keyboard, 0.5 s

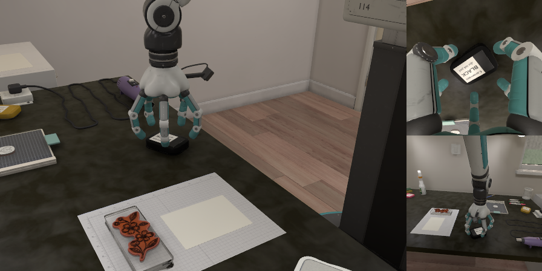R -82 382 806, 0 100 0, -55 0 -83, 94, tips 0 -56 147, 59 -19 147, 32 44 147, -32 44 147, -58 -19 147. Camera 428, 0 44 90, 100 0 0

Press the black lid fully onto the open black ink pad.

> f7 x6
